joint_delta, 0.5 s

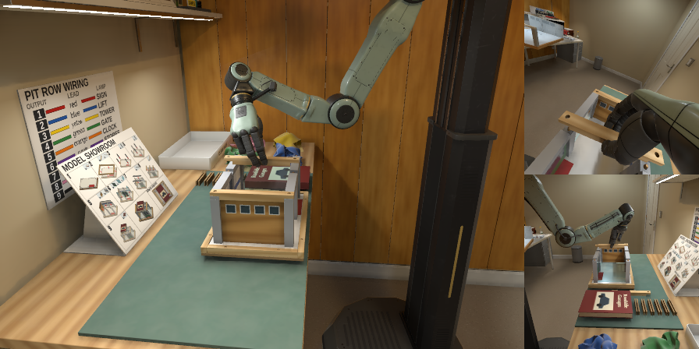R joints -8 21 95 45 -115 -51, 509 200 234, -28 3 -96, 9 100 0, 18, tips 19 38 148, 31 74 150, 9 75 151, -14 52 68. Torso joints 840. Base. Camera 431 1238 581, 7 -93 -36, -100 -6 -3

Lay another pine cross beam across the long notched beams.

R504505458498512466485t501524492i499490497m499488494r500500500 B500500500
